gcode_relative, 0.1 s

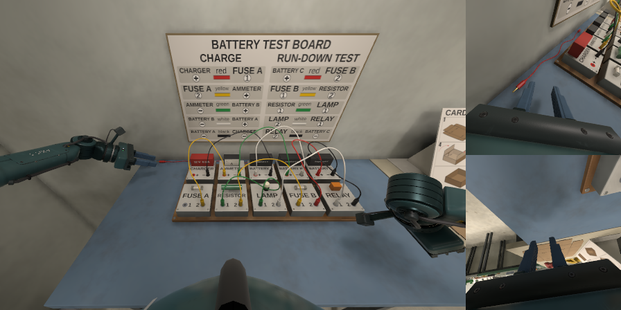R 281 -442 91, -1 -64 -76, 100 -1 -1, 24. L 595 326 63, 38 -71 -59, -88 -48 1, 34. Base. Head 0 38. Camera 116 0 469, 79 0 -62, 0 -100 0

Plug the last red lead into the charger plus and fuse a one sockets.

T2 G91 G1 X2.5 Y0.0 Z-1.5
